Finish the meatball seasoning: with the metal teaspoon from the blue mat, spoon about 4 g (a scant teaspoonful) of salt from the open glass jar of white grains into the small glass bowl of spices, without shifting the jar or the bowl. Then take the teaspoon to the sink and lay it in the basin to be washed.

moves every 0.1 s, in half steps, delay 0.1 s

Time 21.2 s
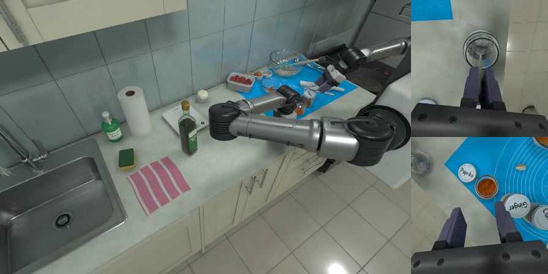C548 R637667475450586502504500600046e740618489 L587686427520598507534500406008e513628375

L494506499511500467500
L487500495511500469500
L483496494511500469500e485504435
L481494494511500469500e488502437
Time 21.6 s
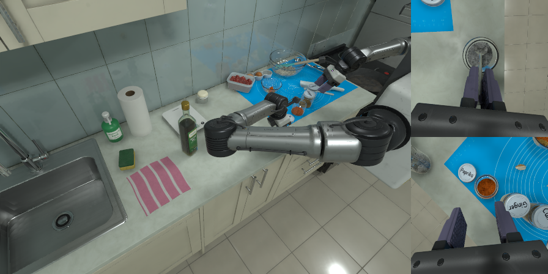C548 R637667475450586502504500600046e740618489 L586687427542590514534499406008e510632363

L479494494511500467500e492506439
L481496492511500467500
L481498492511500469500
L481498494511500471500
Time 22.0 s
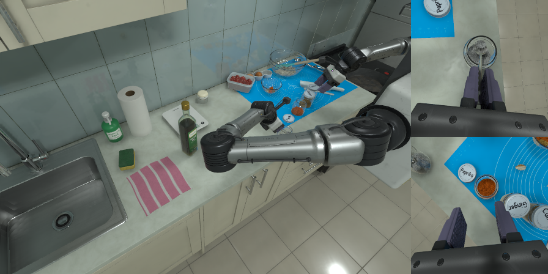C548 R637667475450586502504500600046e740618489 L581686425564574522534499406008e509634347

L481496496508500477500
L479492494506500483500
L481492494506500481500
L485494493508500475500
